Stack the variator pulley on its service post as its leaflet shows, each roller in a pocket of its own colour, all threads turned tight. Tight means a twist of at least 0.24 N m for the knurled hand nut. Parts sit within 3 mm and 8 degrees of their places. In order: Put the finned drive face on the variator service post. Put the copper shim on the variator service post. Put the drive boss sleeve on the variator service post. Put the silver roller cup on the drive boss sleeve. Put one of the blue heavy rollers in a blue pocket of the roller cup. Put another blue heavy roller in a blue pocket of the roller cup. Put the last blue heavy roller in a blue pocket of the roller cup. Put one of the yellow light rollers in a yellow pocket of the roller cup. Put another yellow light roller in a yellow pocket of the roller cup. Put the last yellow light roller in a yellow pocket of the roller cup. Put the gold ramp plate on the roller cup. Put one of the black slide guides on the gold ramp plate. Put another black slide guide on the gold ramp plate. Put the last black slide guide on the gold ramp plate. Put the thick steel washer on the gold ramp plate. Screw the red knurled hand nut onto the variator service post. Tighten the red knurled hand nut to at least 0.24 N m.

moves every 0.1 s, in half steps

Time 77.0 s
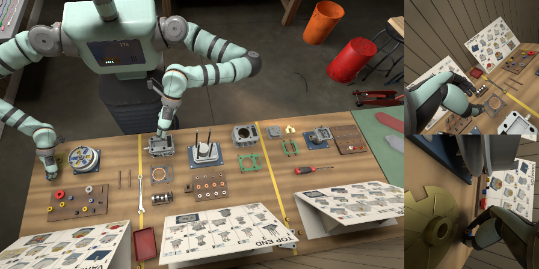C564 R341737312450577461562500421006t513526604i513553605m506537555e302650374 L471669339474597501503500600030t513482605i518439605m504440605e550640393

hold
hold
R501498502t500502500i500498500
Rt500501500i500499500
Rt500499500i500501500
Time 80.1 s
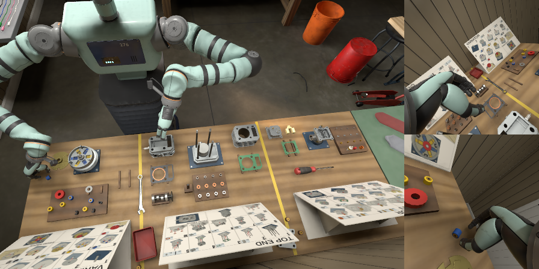C564 R339730313500600500422500438015t513520604i513558606m506536562e305651369 L471669339474597501503500600030t513482605i518439605m504440605e550640393

hold
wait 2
R503502498498502501500
R506508495
R509514493500504500500
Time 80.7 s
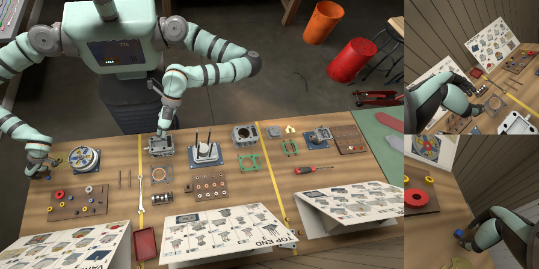C564 R339731312500600500421500439015t513520604i513558606m506536562e306653369 L471669339474597501503500600030t513482605i518439605m504440605e550640393

R508518491
R506514495e511510489
R503508500e507502492
hold
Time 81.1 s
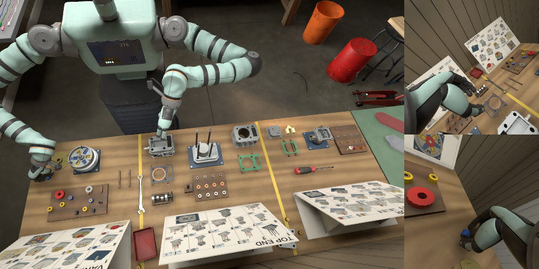C564 R340734311500600500420500440015t513520604i513558606m506536563e308655366 L471670339474597501503500600030t513482605i518439605m504440605e550640393

hold
hold
Rt500504501i500494500
hold
Rt500504500i500494500
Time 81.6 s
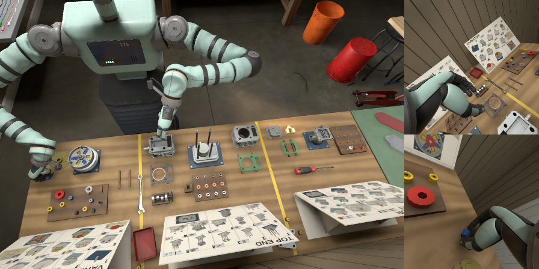C564 R341735311500600500420500440010t513522605i513554606m506536563e308655366 L471669339474597501503500600030t513482605i518439605m504440605e550640393

Rt500506500i501494500
Rt500506500i501494500
Rt500505500i501494500
Rt500503499i500496499
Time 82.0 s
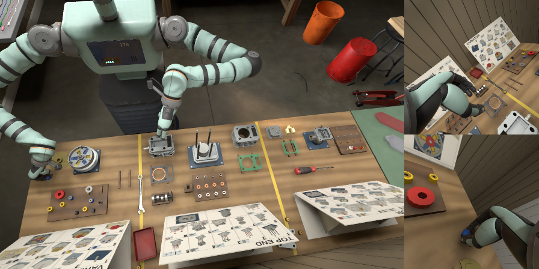C564 R341735311500600500420500440004t513526605i513550606m506536563e308655366 L471669339474597501503500600030t513482605i518439605m504440605e550639393

Rt501508497i501491496m500500498
Rt501513495i502487494m500500497
Rt501515495i502486495
R500492503m500500497
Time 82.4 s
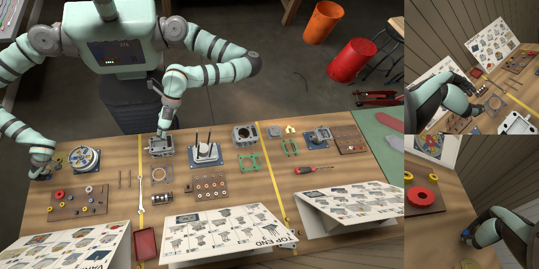C564 R341735311500600500420500440003t513527604i513548605m506536560e308655366 L471670339474597501503500600030t513482605i518439605m504440605e550640393

R504482505500496500500m500500497
R518468514500482500500
R540454525498462501500m500500497
R559444535498444501500
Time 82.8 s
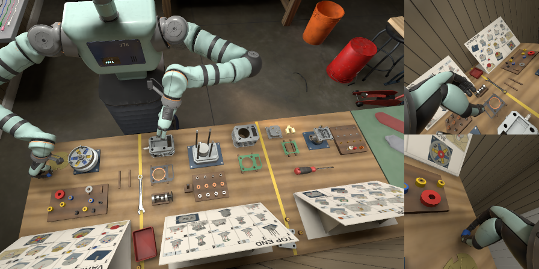C564 R345729314499600499430499428003t512527604i513548606m506537557e306651368 L471670339474597501503500600030t513482605i518439605m504440605e550639393

R568440544500432500500
R572442545502426499500m500500498
R574444546502424499500
R570456544500428500500
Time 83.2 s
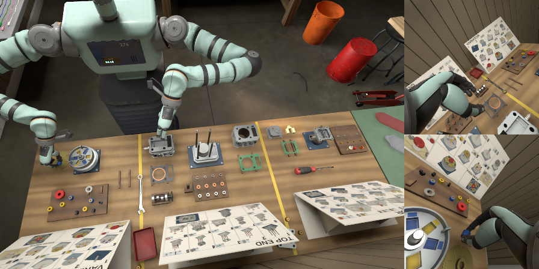C564 R360716323500600499478499403003t512527604i513548606m506537555e302643373 L471669339474597501503500600030t513482605i518439605m504440605e550640393

R565478540500434500500t502514495m500501498
R550498532502448499500
R528510519502472499500e503502495
R512510509502490499500
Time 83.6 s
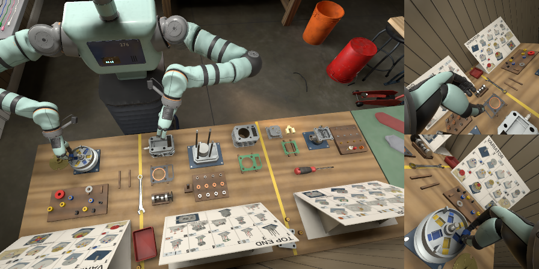C564 R371715330499600499515499401003t512527604i513549606m506538553e301642373 L471670339474597501503500600030t513482605i518439605m504440605e550640393

hold
hold
R500498503
hold
hold
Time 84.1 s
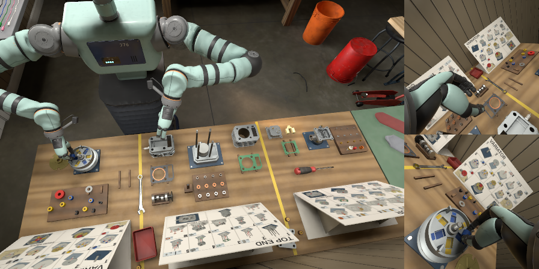C564 R371716330500600500516500401003t512527604i513549606m506538553e302642373 L471669339474597501503500600030t513482605i518439605m504440605e550640393

R498504501
R498512501
R501518502497502500500
R501518502
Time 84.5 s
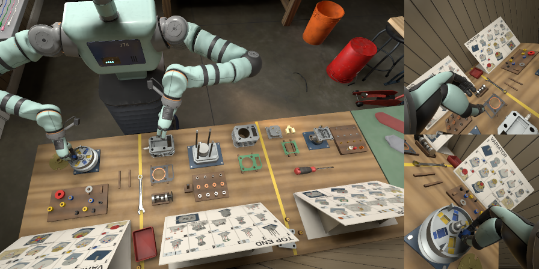C564 R371719330500600499515499401003t512528604i513549606m506538553e302645373 L471669339474597501503500600030t513482605i518439605m504440605e550640393

R500512503
R500506503
R501502502
hold
hold
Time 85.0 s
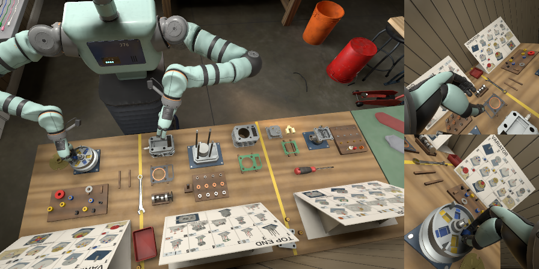C564 R371721330500600499515499401003t512528604i513549606m506538553e302646373 L471669339474597501503500600030t513482605i518439605m504440605e550640393

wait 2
Rt501507498i501493497
Rt500501500i500499500
Rt500499500i500501500
Rt500499500i500502500
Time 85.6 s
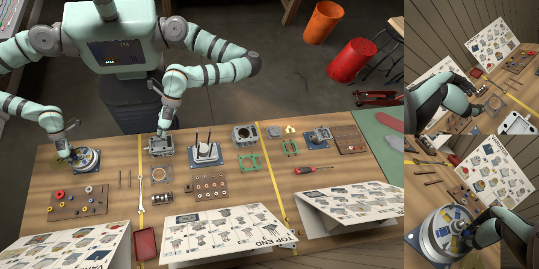C564 R371721330500600499515499401006t512526604i513550606m506538553e302647373 L471669339474597501503500600030t513482605i518439605m504440605e550640393

Rt500498500i500502500
Rt500498500i499503500
Rt500497500i499504500
Ri499504500
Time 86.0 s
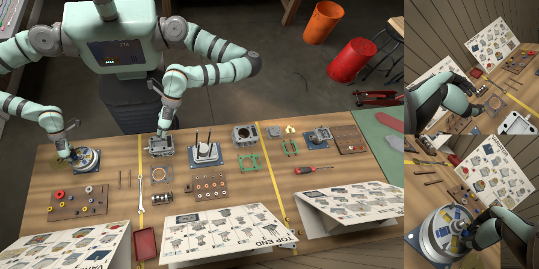C564 R371721330500600499515499401009t512523604i513553606m506538553e302647373 L471669339474597501503500600030t513482605i518439605m504440605e550640393

Rt500499500i499504500
hold
R500492503
R500484503
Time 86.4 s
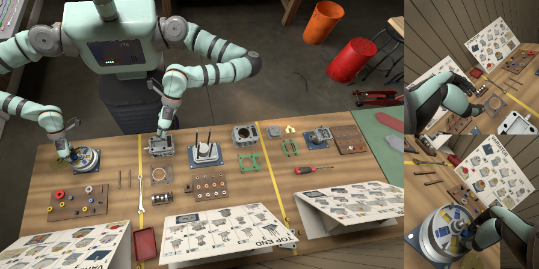C564 R371720330500600499515499401012t512523604i512556606m506538553e302646373 L471670339474597501503500600030t513482605i518439605m504440605e550640393

R500472497500500503500t500502500m500499504
R503462488501500507500i500499500
R503470465498500517500t501501500m500499507
R505486432496502534500
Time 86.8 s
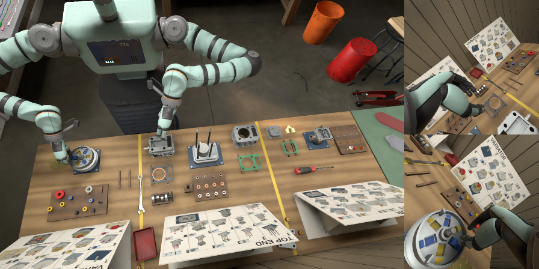C564 R371715326493600498515499401009t512524604i512556606m506536557e304644370 L471669339474597501503500600030t513482605i518439605m504440605e550640393

R509506411495502545500m499501503
R511528404493500549500m499500502e582540420
R510542403491500550500m500500502
R508548404491500550500m500500502
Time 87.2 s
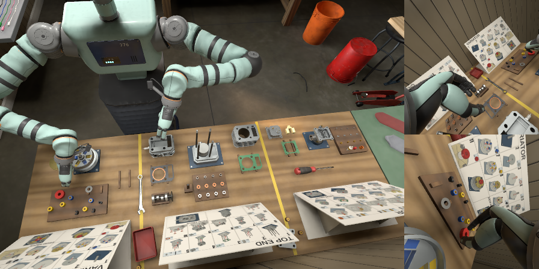C564 R372722302455589494514500401009t513524604i512555606m505536561e321652354 L471670339474597501503500600030t513482605i518439605m504440605e550639393

R507544418493500543500
R504532438493500533500
R503520462495498522500
R500508484
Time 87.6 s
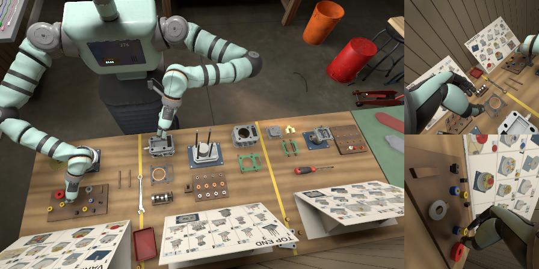C564 R373728289436577491514501401009t513524604i512555606m505537562e336660346 L471670339474597501503500600030t513482605i518439605m504440605e550639393

R499500498
hold
hold
hold
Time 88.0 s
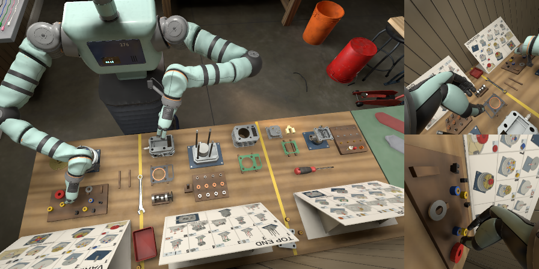C564 R373728289436577491515500401009t513524604i512555606m505537562e337660346 L471669339474597501503500600030t513482605i518439605m504440605e550639394

R500504503t500496500i500504499
R500512503
R498518501t500496500
R498520501
